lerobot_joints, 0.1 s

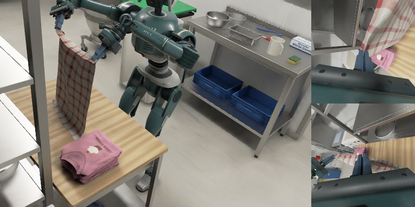R joints 100 55 -71 105 95 -56 -135, 541 -140 1259, 60 61 -51, 37 -78 -51, 2. L joints 114 43 -86 111 67 -84 -21, 539 152 1231, 76 -1 -65, -65 0 -76, 2. Torso joints 423. Base. Camera 1255 1126 1892, -62 -52 -58, -71 69 14
{"right_j1.pos": 99.6, "right_j2.pos": 55.3, "right_j3.pos": -70.6, "right_j4.pos": 104.9, "right_j5.pos": 95.1, "right_j6.pos": -55.8, "right_j7.pos": -135.3, "right_grip.pos": 2, "left_j1.pos": 113.6, "left_j2.pos": 42.7, "left_j3.pos": -85.9, "left_j4.pos": 111.2, "left_j5.pos": 67.2, "left_j6.pos": -83.6, "left_j7.pos": -21.1, "left_grip.pos": 2, "t1.pos": 422.8, "forward.pos": 0.0, "left.pos": 0.0, "turn_left.pos": 0.0}

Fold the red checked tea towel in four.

{"right_j1.pos": 101.4, "right_j2.pos": 57.1, "right_j3.pos": -71.8, "right_j4.pos": 107.8, "right_j5.pos": 97.6, "right_j6.pos": -57.5, "right_j7.pos": -132.4, "right_grip.pos": 0, "left_j1.pos": 114.2, "left_j2.pos": 43.8, "left_j3.pos": -85.0, "left_j4.pos": 114.0, "left_j5.pos": 70.4, "left_j6.pos": -86.1, "left_j7.pos": -19.9, "left_grip.pos": 0, "t1.pos": 423.6, "forward.pos": 0.0, "left.pos": 0.0, "turn_left.pos": 0.0}
